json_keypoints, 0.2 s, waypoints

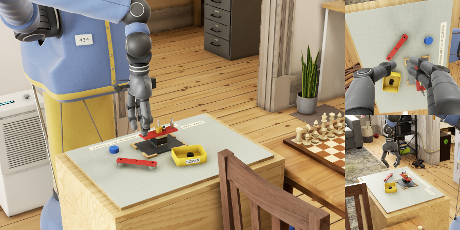R 772 -97 137, 0 0 -100, -99 12 0, 29, tips 0 -27 176, 15 26 178, -15 25 178. Camera 2248 -755 894, -81 42 -41, 47 88 -1
{"arm": {"points": [772.0, -96.3, 256.5, 796.2, -99.5, 136.4, 747.0, -93.6, 136.6], "thumb": [0.0, -26.5, 176.2], "index": [15.2, 25.6, 178.1], "middle": [-15.2, 25.4, 177.9]}}

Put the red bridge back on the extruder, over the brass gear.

{"arm": {"points": [787.4, -117.3, 243.2, 809.9, -128.2, 123.3, 764.9, -107.9, 123.2], "thumb": [0.0, -26.6, 176.2], "index": [15.2, 24.9, 178.1], "middle": [-15.2, 24.8, 177.8]}}
